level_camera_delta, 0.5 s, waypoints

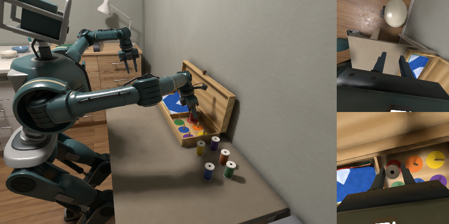R 151 504 851, 32 94 10, 31 0 -95, 42. L -197 386 1128, 17 98 5, 94 -17 30, 36. Base. Camera 1354, 3 51 86, 100 -5 0

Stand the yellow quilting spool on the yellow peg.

R493451498 B500500500
